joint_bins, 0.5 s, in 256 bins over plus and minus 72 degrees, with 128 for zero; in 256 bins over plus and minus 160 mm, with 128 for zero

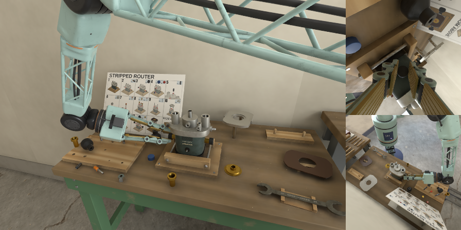R joints -22 72 76 -40 93 28, 747 52 846, -40 -85 -36, 48 -52 71, 25. Torso joints 161. Base. Camera 140 342 1276, 78 -43 -45, -50 -86 -6

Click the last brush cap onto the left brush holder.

128 128 129 128 127 128 55 128 128 128 128
